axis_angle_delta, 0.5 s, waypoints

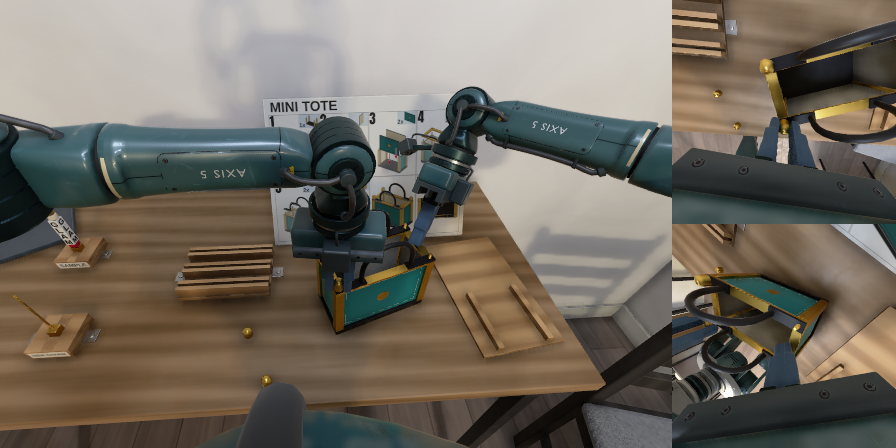R 461 -204 137, -36 38 -85, 59 -61 -52, 0. L 387 -59 143, 0 0 -100, -24 -97 0, 15. Base. Head -9 43. Camera 110 -12 523, 72 -11 -69, -15 -99 0

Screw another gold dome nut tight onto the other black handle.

right position: 0.0 0.0 -0.3; rotation: -0.69 0.43 0.58 0.1
left position: 0.1 0.0 -0.1; rotation: 0.01 0.00 -1.00 61.3; gripper: 0.0
base: 0.0 0.0 0.0
head: -0.1 0.0
